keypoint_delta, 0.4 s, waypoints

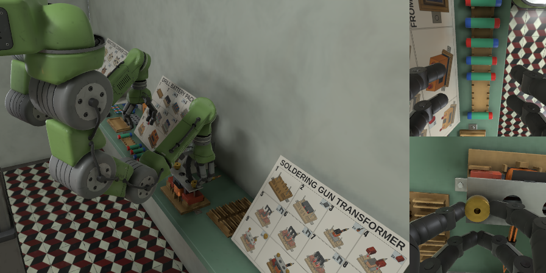R 21 683 977, 1 100 0, -61 0 79, 18, tips 17 -17 146, 18 17 146, -18 4 145, -18 -5 145. L -225 632 1294, 0 100 0, -86 0 -52, 66, tips 18 41 146, 18 -41 146, -18 -41 146, -18 41 147. Base. Camera 787, 3 47 88, 100 -6 0

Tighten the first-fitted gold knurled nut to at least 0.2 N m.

R503500495484500508514499493t501533481i500456472m500459465r500541467 L500500499496501500503500506t500500500i500499500m500500500r500500500 B500500500
